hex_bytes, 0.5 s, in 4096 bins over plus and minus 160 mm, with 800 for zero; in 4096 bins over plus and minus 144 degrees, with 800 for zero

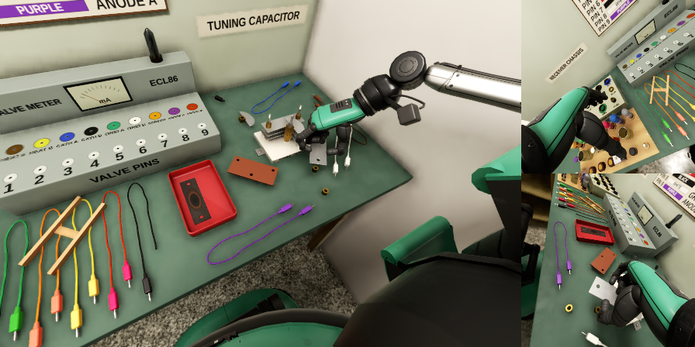R 159 376 330, -1 99 -14, -99 0 14, 19, tips 17 23 107, 17 70 108, 7 44 66, -10 41 60, -21 41 54. L -454 191 -25, 0 100 0, 46 0 -89, 96, tips 15 12 123, 21 -106 124, 4 -106 125, -13 -107 122, -28 -104 102. Base. Head -28 47. Camera 1262, 6 81 58, 100 -7 0

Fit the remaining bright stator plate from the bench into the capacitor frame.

6419DF6B07D97FF913F41800800800800800800800800800800800800800800800800800800800800800000800800800800800800800800800800800800800800800800800800800800
